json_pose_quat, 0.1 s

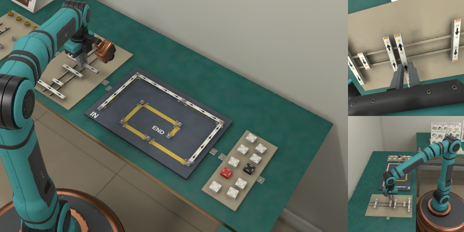R 584 128 49, 0 0 -100, 97 -23 0, 13. Camera -392 -541 1179, 60 18 -78, 36 -93 7
{"arm": {"position": [0.584, 0.128, 0.049], "rotation": [0.000, -0.783, -0.622, 0.000], "gripper": 0.013}}

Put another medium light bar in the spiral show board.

{"arm": {"position": [0.555, 0.068, 0.059], "rotation": [-0.001, -0.783, -0.623, 0.000], "gripper": 0.000}}
